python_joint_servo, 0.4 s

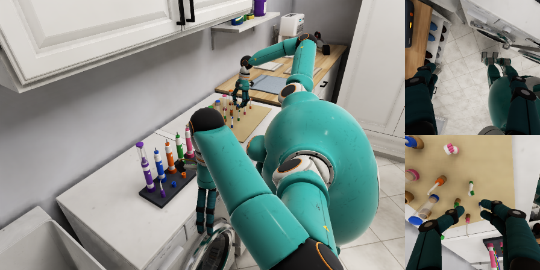R joints 68 126 -79 106 -54 59 25, 315 -544 123, 17 18 -97, -79 61 -2, 29, tips 0 -24 146, 12 23 147, -12 22 147. L joints 70 112 -20 136 -49 100 -34, 246 312 277, 0 1 -100, 0 -100 -1, 126, tips 0 75 145, 12 -74 147, -12 -74 147. Torso joints 465. Base. Camera 120 717 772, 27 -79 -55, -96 -27 -7
right.servo_j([1.180, 2.201, -1.376, 1.855, -0.940, 1.030, 0.442])
right.gripper.move(0.029)
right.move_thumb(0.000, -0.024, 0.146)
right.move_index(0.012, 0.023, 0.147)
right.move_middle(-0.012, 0.022, 0.147)
left.servo_j([1.215, 1.954, -0.347, 2.370, -0.863, 1.744, -0.597])
left.gripper.move(0.126)
left.move_thumb(0.000, 0.075, 0.145)
left.move_index(0.012, -0.074, 0.147)
left.move_middle(-0.012, -0.074, 0.147)
torso.move(0.465)
base.move(0.000, 0.000, 0.000)

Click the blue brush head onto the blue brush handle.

right.servo_j([1.168, 2.182, -1.262, 1.979, -1.010, 1.030, 0.645])
right.move_index(0.012, 0.022, 0.147)
right.move_middle(-0.012, 0.023, 0.147)
left.servo_j([1.215, 1.951, -0.346, 2.370, -0.864, 1.746, -0.594])
